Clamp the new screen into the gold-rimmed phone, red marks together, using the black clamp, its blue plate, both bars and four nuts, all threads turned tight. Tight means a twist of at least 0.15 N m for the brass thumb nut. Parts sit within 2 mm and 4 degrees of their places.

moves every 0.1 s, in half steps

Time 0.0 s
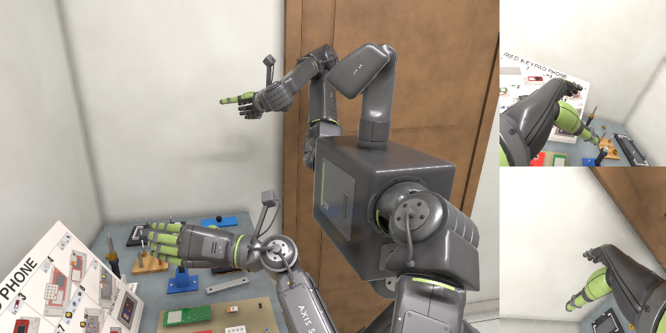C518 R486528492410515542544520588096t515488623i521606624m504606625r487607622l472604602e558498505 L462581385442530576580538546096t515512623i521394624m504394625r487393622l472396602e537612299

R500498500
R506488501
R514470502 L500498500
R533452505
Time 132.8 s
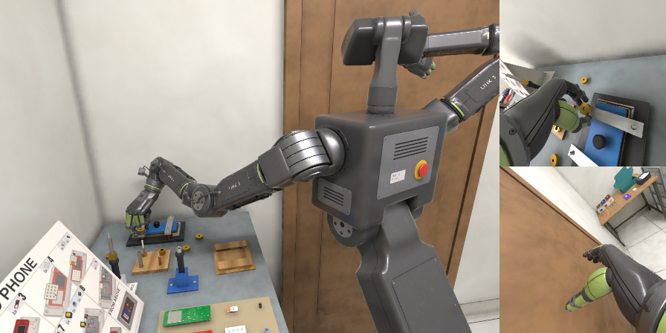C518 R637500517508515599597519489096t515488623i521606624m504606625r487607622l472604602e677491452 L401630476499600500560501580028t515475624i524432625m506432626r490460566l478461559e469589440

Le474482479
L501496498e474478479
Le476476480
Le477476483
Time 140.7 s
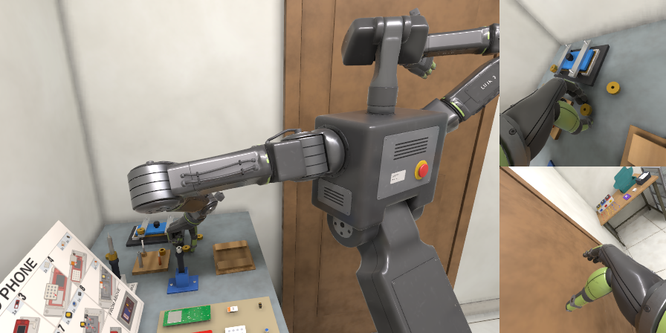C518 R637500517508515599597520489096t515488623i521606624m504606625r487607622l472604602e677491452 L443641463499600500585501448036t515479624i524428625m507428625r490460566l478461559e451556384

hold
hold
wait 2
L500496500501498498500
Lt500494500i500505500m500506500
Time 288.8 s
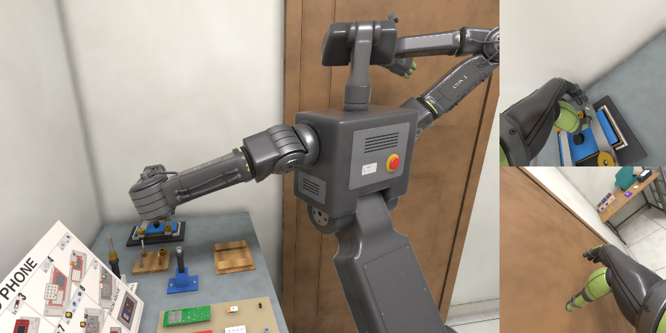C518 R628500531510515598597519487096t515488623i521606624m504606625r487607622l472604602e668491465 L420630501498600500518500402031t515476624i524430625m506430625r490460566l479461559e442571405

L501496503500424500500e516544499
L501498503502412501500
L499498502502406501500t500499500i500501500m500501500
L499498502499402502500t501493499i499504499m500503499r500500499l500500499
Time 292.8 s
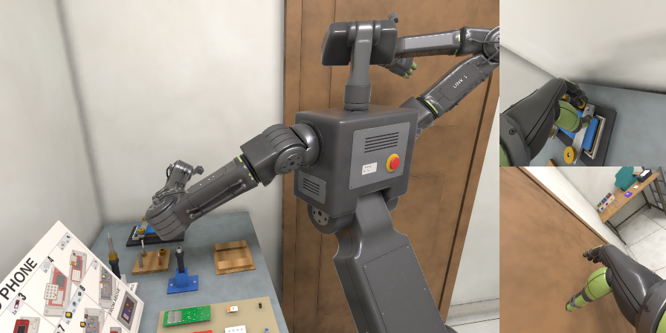C518 R628500530510515598597520487096t515488623i521606624m504606625r487607622l472604602e668491465 L421630501498600500586501449028t515474624i524431625m506432625r490460566l478461560e448587412

L501496503500434500500m500505500
L501498503499476502500t500496500i500504500m500505500
L500500500497520501500t500496500i500504500m500504500
L499500497498558499500i500504500m500503500
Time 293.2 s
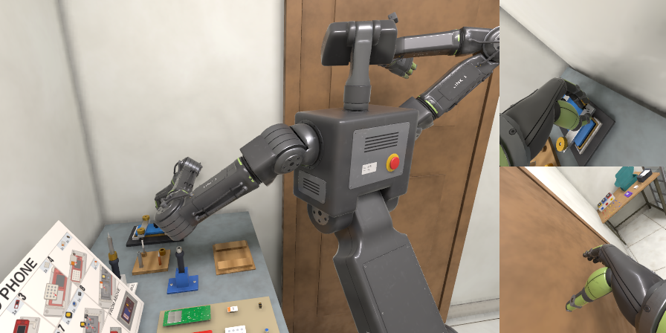C518 R629500531510515598597520487096t515488623i521606624m504606625r487607622l472604602e668491465 L421630502498600500594502467017t515469624i524436625m506438626r490460566l478461560e450590417

L499500497498584499500t500499500i500501500
L501498498498596499500t501493498i499503499m500505498r500500499l501500499
L502498501498600499500t500499500i500501500m500501500r499500500l501500500
L502498501501592498500t500494498i500503499m500503499r500500499l500500499e476436476
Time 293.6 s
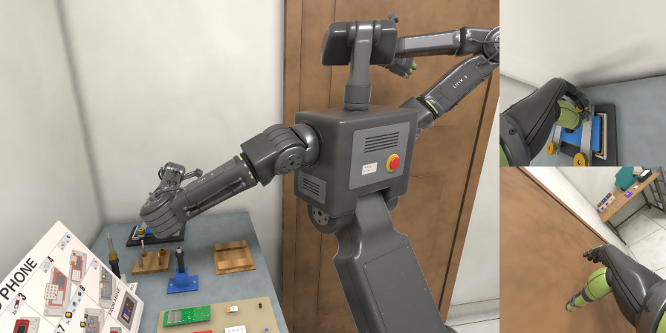C518 R628499530510515598597519487096t515488623i521606624m504606625r487607622l472604602e668491465 L421630502498600498553500415009t516464623i523439625m506442625r490460566l479461559e446581406

L499496502503580499500t501490497i499505499m500504498r500500497l500500497e476436491
L496496500501574498500t500502501i500500501m500498501r500500501l500500501
L497498501501574498500r500500501
L502498501501576498500t499508502l500500502
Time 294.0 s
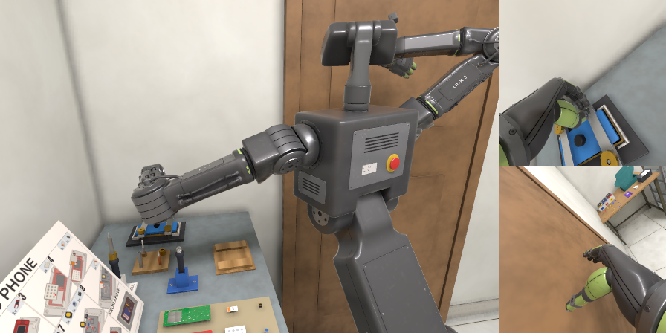C518 R628500530510515598597520487096t515488623i521606624m504606625r487607622l472604602e668491465 L420630502498600500499500400008t516464624i523440625m506441625r490460566l479461559e443573408

L502496501500582500500t499503501m500499500
L501496503500590500500t500501500
L501498503500596500500
L501498503500600500500
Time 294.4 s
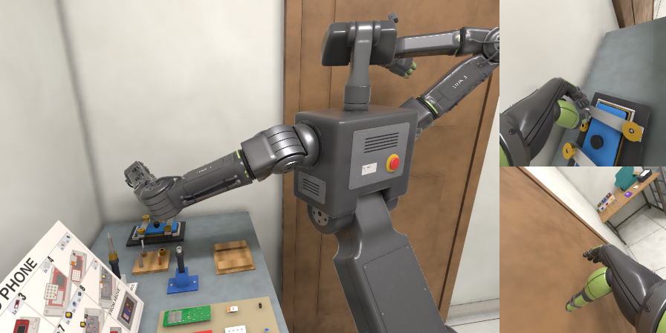C518 R628500530510515598597519487096t515488623i521606624m504606625r487607622l472604602e668491465 L420630502499600501438500421012t515467624i524440626m506440625r490460566l479461560e443577423

L501498503500592500500e506480613
L502498501499570502500
L500496500499536502500t500510500i500490500m500490500
L501498498497492501500
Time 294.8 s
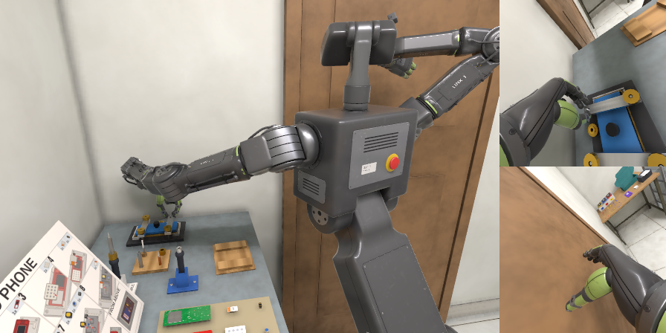C518 R628500531510515598597519487096t515488623i521606624m504606625r487607622l472604602e668491465 L420630503499600502408500461017t515469624i524437626m506437625r490460566l479461560e445574441

L500498496499454502500
L501500494499424502500e488510397
L502498496500406500500m500499500
L503498499502400501500
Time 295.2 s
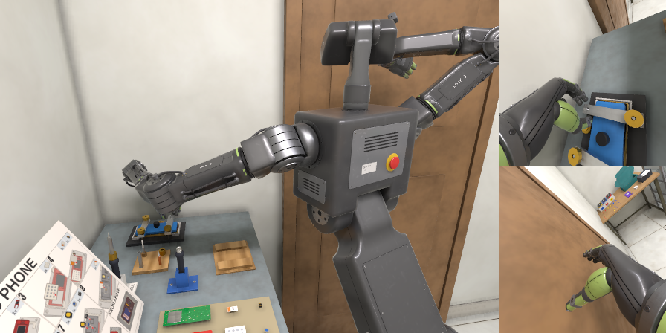C518 R628499531510515598597519487096t515488623i521606624m504606625r487607622l472604602e668490465 L420631502498600500438499422031t515476624i524430626m506430625r490460566l479461560e443576423

L503498499502404501500
L504496502504416502500
L504496502504424502500
L502498501502426501500
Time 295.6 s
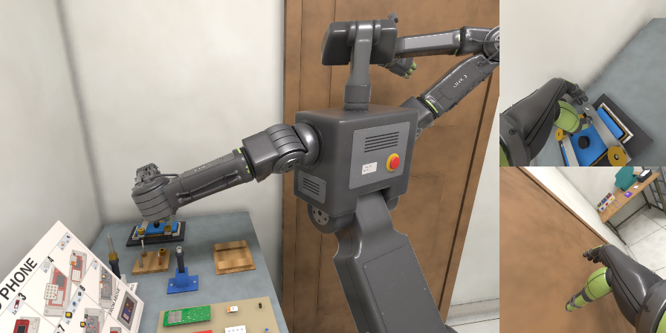C518 R628500530510515598597519487096t515488623i521606624m504606625r487607622l472604602e668490465 L420630502497600500497500400032t515477624i524430626m506430625r490460566l479461560e442572408

L502498501501426498500e507510481
L504498502501426498500e515538492
L504500502500418500500e519552507
L500498500501408503500i500502500
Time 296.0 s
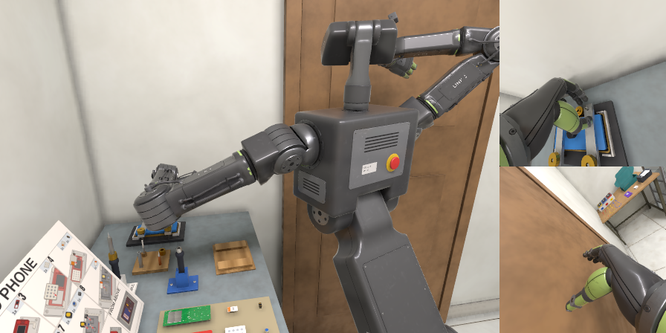C518 R628499530510515598597520487096t515488623i521606624m504606625r487607622l472604602e668490465 L421630502499600499551500414032t515477624i524430626m506430625r490460566l479461560e445578406

L499498502501402503500t500495499i500504499m500502499l500500499
L499498502499404502500t500497500i500505500m500504500l501500500
L501498503499420502500t500491500i500505500m500510500
L502498501499440502500t500497500i500505500m500504500
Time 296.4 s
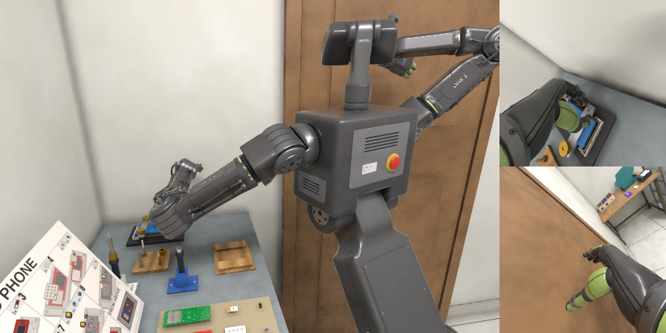C518 R629500531510515598597519487096t515488623i521606624m504606625r487607622l472604602e668490465 L421630502498600500593502465022t515472624i524435626m506435625r490460566l479461560e449588416

L502498501498466499500t500497500i500505500m500505500
Li500501500m500500501
Lt500496499i500502499m500503499l500500499
L501500498t500498500i500501500m500502500l499500500
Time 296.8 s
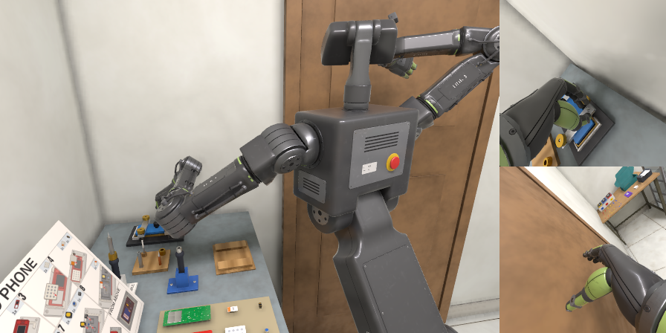C518 R628500531510515598597519487096t515488623i521606624m504606625r487607622l472604602e668490465 L421630502499600499598501479015t515468624i524439625m506438625r490460566l479461559e450590421

L501500498500502500500t500497499i500503499m500503499
L500500500500518500500t501491497i499506498m500505498r500499498l500500498
L500498500500538500500t500499500i500501500m500501500r500499500l501500500
L501500498500564500500t500496499i500501500m500502499r500500499l501500499
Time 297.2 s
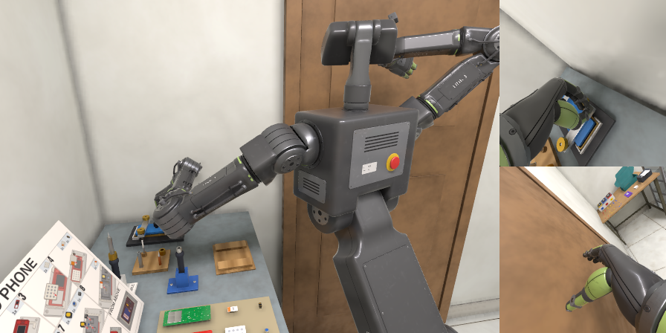C518 R629500531510515598597519487096t515488623i521606624m504606625r487607622l472604602e668490465 L421630502499600499594501466004t516462622i523443624m506443624r490459565l479461558e449589417

L501500498500586500500t501491497i499504499m500504498r500500497l501499498
L499498497501594498500t499504502i500497501m500497501r500500501l500500501
L498498499501594498500t499507503e479442459
L500498500500588500500t499508503i501496501
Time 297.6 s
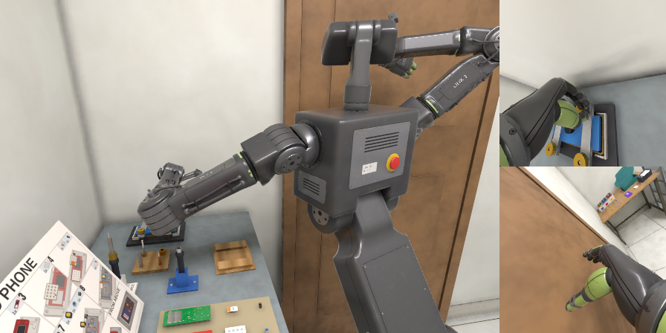C518 R628500530510515598597520487096t515488623i521606624m504606625r487607622l472604602e668491465 L421631501498600499552500415008t515464624i523441625m506441625r490460565l479461559e445578406

L500498500500582500500t500503501
L499498502501578498500
L499498502501576498500
L501498503500576500500i500501500
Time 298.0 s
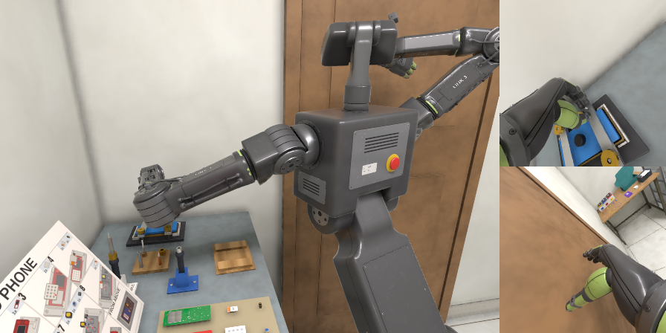C518 R628500530510515598597520487096t515488623i521606624m504606625r487607622l472604602e668491465 L420631501498600500504500400013t515467625i524439625m506440625r490460566l479461560e444576408

L501498503500582500500
L502498501500592500500
L501498503500598500500
L501498503500600500500t500499500
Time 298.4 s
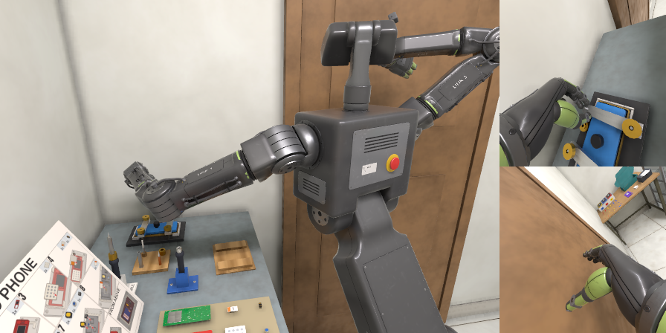C518 R628500530510515598597519487096t515488623i521606624m504606625r487607622l472604602e668491465 L420631502499600501436500423012t515467625i524440625m506440625r490460566l479461560e444579424

L504498502500586500500e503476607
L502496501499566502500t500500499i500499500
L500496500499528502500t500510500i500490500m500490500
L503498499499486502500i500490500
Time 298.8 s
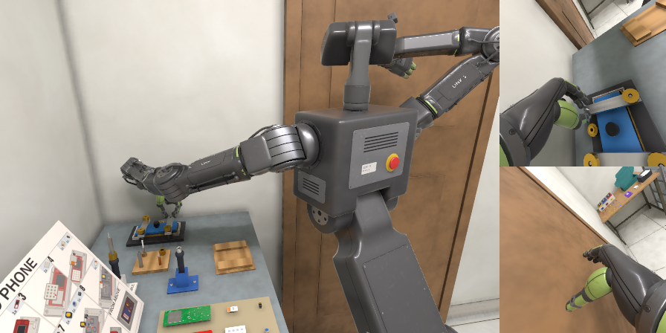C518 R628500531510515598597519487096t515488623i521606624m504606625r487607622l472604602e668491465 L420631502500600502408500460017t515469624i524437625m506437625r490460566l479461560e445575441

L500500496499446502500t500508500
L500500496500418500500
L500498496500404500500e494506385
L502496496502400501500
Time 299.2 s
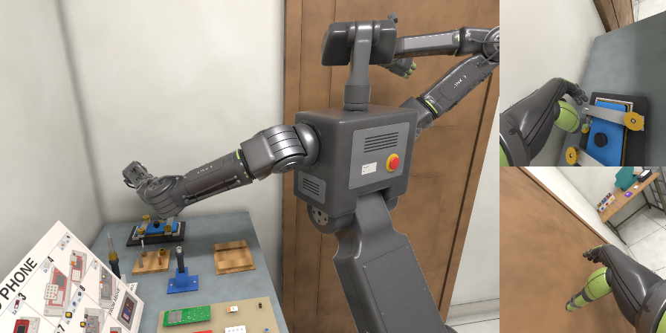C518 R628500531510515598597519487096t515488623i521606624m504606625r487607622l472604602e668491465 L420631502498600500441499419032t515477624i524430625m506430625r490460566l479461560e443578422

L504496500502406501500
L504498502502416501500
L504498502502422501500
L504498502502424501500e505496467
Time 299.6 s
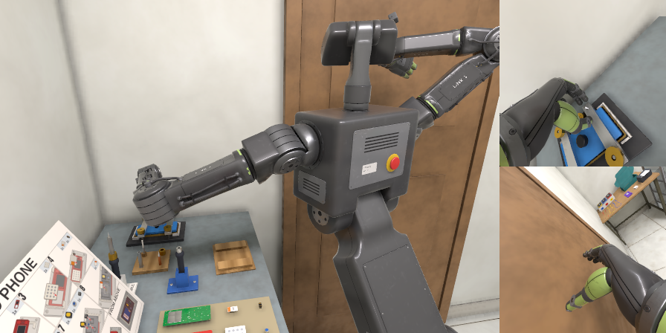C518 R628500530510515598597519487096t515488623i521606624m504606625r487607622l472604602e668491465 L420631501498600500502500400032t515477624i524430625m506430625r490460566l479461560e443574407

L504498502503424499500e515528483
L504498502503420499500e527562499
L500500500500410500500e531574519
L500500500500402500500t500497500i500501500m500501500
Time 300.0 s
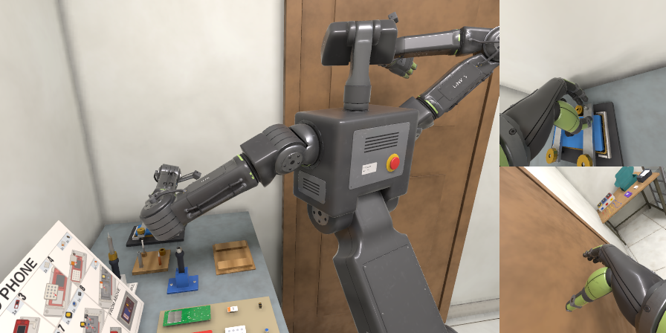C518 R628500530510515598597519487096t515488623i521606624m504606625r487607622l472604602e668491465 L421631501499600500558501419032t515477624i524430625m506430625r490460566l479461560e448584406

L499498502499400502500t501491498i499504499m500504499r500500499l500500499
L501496503499410502500t501487497i499507498m500506498r500500497l501500497
L503498504499428502500t500499500i500503500m500503500r500500501l501500500
L502500501498462499500t499501502i501502501m500503501l500500501
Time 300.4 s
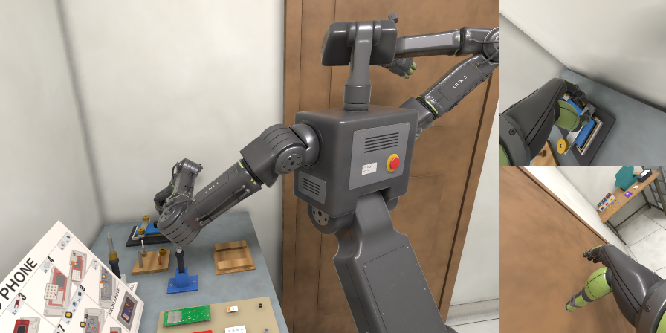C518 R629500531510515598597520487096t515488623i521606624m504606625r487607622l472604602e668491465 L421630502498600501596502471017t516467622i523436624m506435624r490460564l479461558e453595418

L501500498498506499500r500500502
L500498500498546499500t500498501i500504501m500504501
L501500498498578499500t500497499i499502500m500501500
L501500498500594500500t501489497i499506498m500505498r500500498l500500499
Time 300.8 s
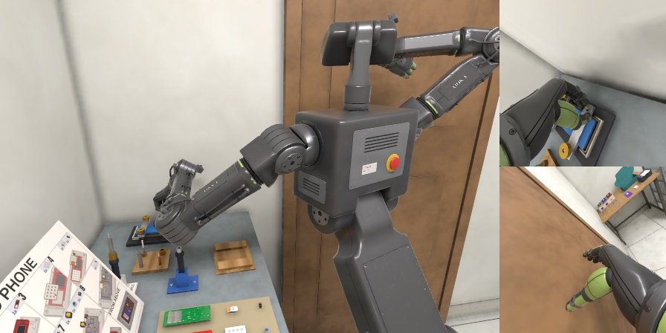C518 R629500531510515598597520487096t515488623i521606624m504606625r487607622l472604602e668491465 L421631502499600499584501446015t515468624i524438626m506438625r490460566l479461559e451591413

L501498498500596500500t500497499i500503499m500502499r499500500l501500500
L500498500500592500500t500494499i500505499m500504499r500500498l500500499e476442467
L499498502501586498500r500500497l500499498
L497496501501582498500t501495498i499503499l500500497
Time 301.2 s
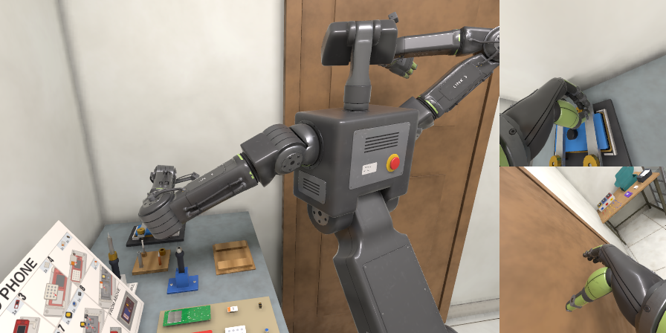C518 R628499530510515598597519487096t515488623i521606624m504606625r487607622l472604602e668491465 L421631501498600499531500405003t515461623i523443624m506442624r490460564l478461558e446580405

L499498502500580500500t500506501i500497501m500498501r500500502l500500502
L499498502500582500500t499507502r500500502
L499498502500586500500m500498501r500500502l500500502
L502498501501592498500r500500501
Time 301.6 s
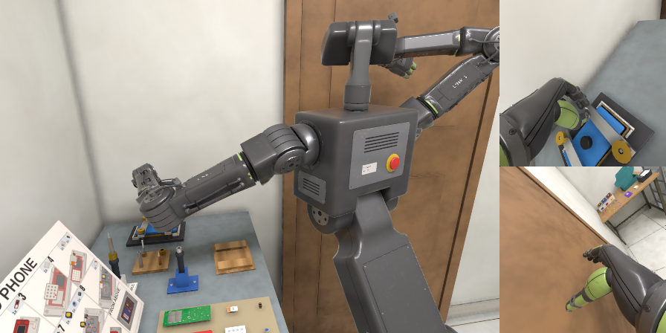C518 R628500530510515598597519487096t515488623i521606624m504606625r487607622l472604602e668491465 L420631501498600500471499404011t515466624i523440625m506440625r490460565l478461559e445581413

L504498502500598500500
L503498504500600500500
L501498503500590500500
L501496503499572502500
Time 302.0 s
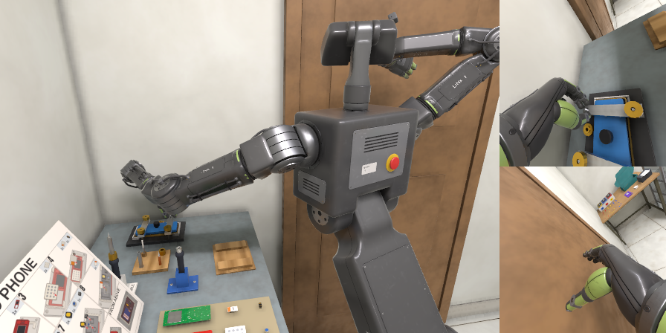C518 R628500531510515598597519487096t515488623i521606624m504606625r487607622l472604602e668491465 L420631502500600501420500440011t515466624i523440625m506440625r490460566l478461559e445579436

L500498500499538502500t500510500i500490500m500490500
L501498498499492502500e494496489
L500500496499452502500
L501500494500422500500
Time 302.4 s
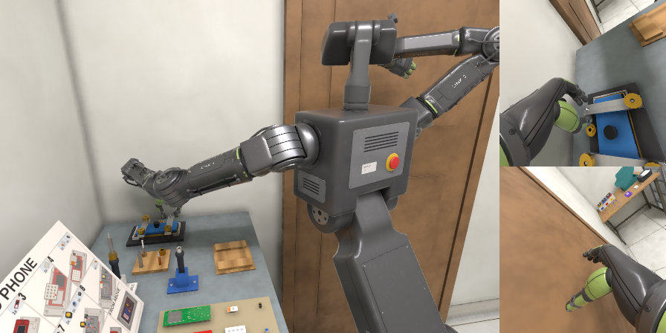C518 R628500531510515598597519487096t515488623i521606624m504606625r487607622l472604602e668490465 L420631502499600501415499447030t515475624i523431625m506431625r490460566l478461559e445578436

L502498496500406500500
L501496498502402501500
L503496499502404501500
L504496500502410501500
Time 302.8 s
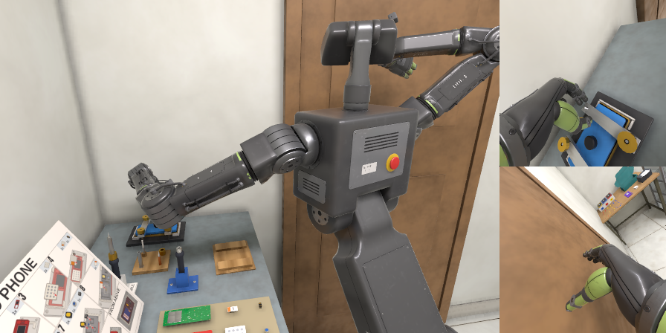C518 R628500530510515598597519487096t515488623i521606624m504606625r487607622l472604602e668490465 L420631501498600500470499405031t515476624i523430625m506430625r490460566l478461559e445580413

L504498502502416501500
L505500503502416501500e513516467
L505498503502416501500e530558488
L504500502501410498500t501500500e541580511
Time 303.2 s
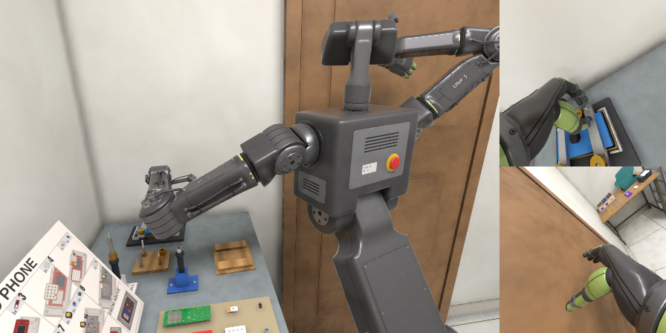C518 R628500530510515598597520487096t515488623i521606624m504606625r487607622l472604602e668491465 L421631502498600500531501405032t514477624i523430625m506430625r490460566l478461559e448584406

L500500500500402500500t501498500i500502500m500502500
L498498499499400502500t501496500m500501500
L499498502499400502500t501490498i500504499m500504499r500500498l501500498
L501498503500414500500t501485496i499506498m500506498r500500497
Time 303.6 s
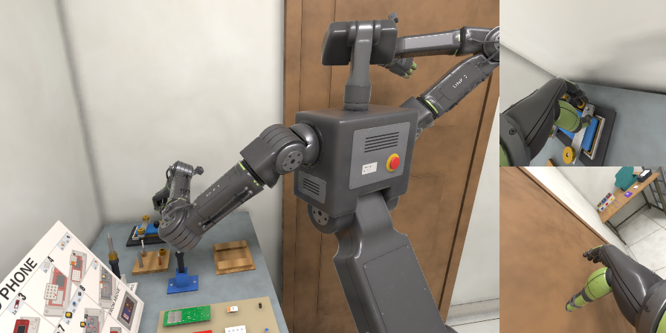C518 R628500530510515598597520487096t515488623i521606624m504606625r487607622l472604602e668490465 L420631501498600500587501450025t515472624i523433625m506432625r490460565l479461559e455597415

L502500501500436500500t500498501i500504501m500504501r500500501l500500501
L503500499498476499500t499503502i501501501m500502501l500500502
L503500499498520499500t499503502i501502501m500503501
L499500497497558501500t500499500m500501500
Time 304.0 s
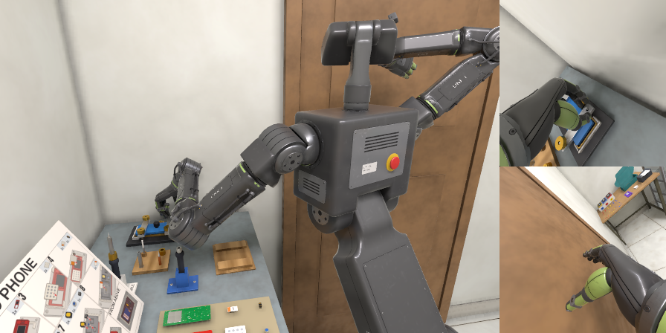C518 R629500531510515598597520487096t515488623i521606624m504606625r487607622l472604602e668490465 L421631502499600500596501472017t515469624i524436625m506436625r490460566l479461560e457600419

L499500497498584499500t501491498i499506499m500504499r500500498l500500498
L501500498498596499500t501493498i499505499r500500497
L500498500500598500500m500503499r500500497l501500497
L500498500501594498500t500497499i499504499m500502499r500500497
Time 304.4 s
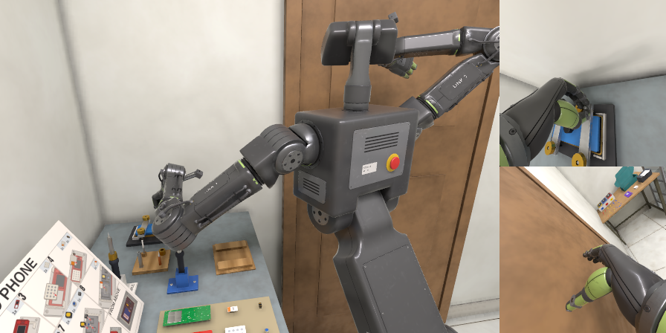C518 R628500530510515598597519487096t515488623i521606624m504606625r487607622l472604602e668490465 L421631502498600499554500416006t516461622i523440625m506441624r490460563l479461557e451590408

L500498500501588498500t500497499m500502499r500500497l500500498e470444488
L500498500501584498500t500496499i500504498l500500498e471448506
L498498499501584498500t499507503i501500500m500498502r500500502l500500502
L500498500501588498500t499509503r500501503l500500502
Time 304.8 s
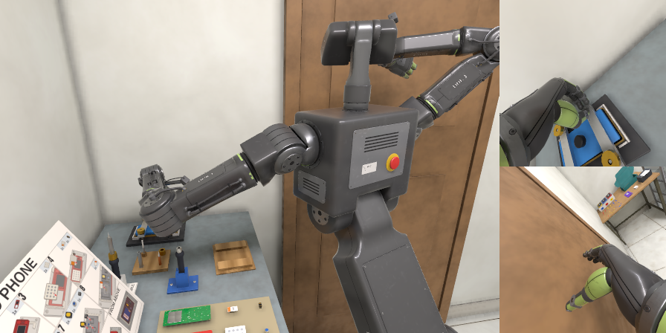C518 R628500531510515598597519487096t515488623i521606624m504606625r487607622l472604602e668490465 L420631502498600500494500400006t516461623i524437626m506442624r490460561l479461556e446582409

L502498501500592500500
L502498501500596500500i499504499r500500502l500500502
L501498503500600500500t499503501i499501500
L501498503500596500500
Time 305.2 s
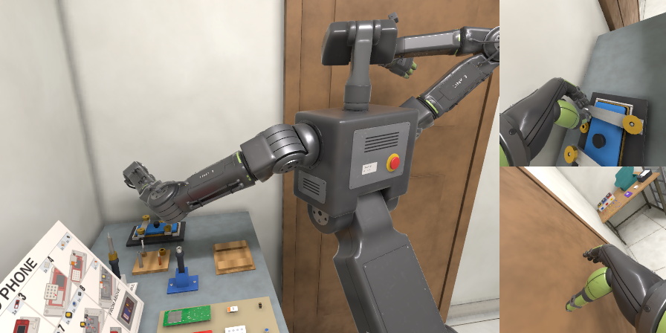C518 R628500530510515598597520487096t515488623i521606624m504606625r487607622l472604602e668490465 L420631502498600501430500428013t515468625i524440625m506440625r490460565l479461559e446582428

L501498503500578500500t499500500r500499501
L502498501498558499500t500498499
L503496499497532501500
hold
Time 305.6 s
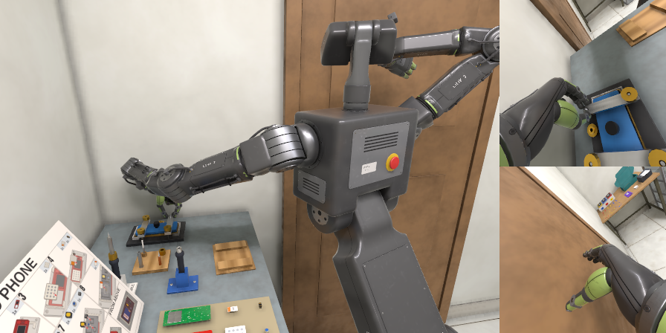C518 R628500531510515598597519487096t515488623i521606624m504606625r487607622l472604602e668490465 L420631502500600501407500464012t515467625i523440626m506440625r490460566l479461559e447577444

L501498498
hold
L500498500500496500500t500506500i500494500m500494500
L502498501500480500500t500510500i500490500m500489500
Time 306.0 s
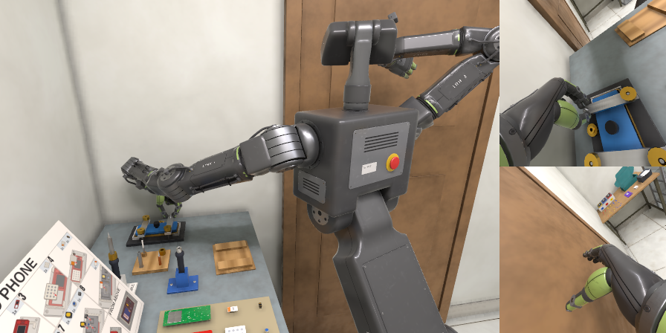C518 R628500531510515598597519487096t515488623i521606624m504606625r487607622l472604602e668490465 L420631502499600501406499465014t515468624i523438626m506439625r490460566l479461559e447577444

L502498501499458502500m500491500
L501498498501434503500
L500498496501414503500e493522388
L500496496502402501500
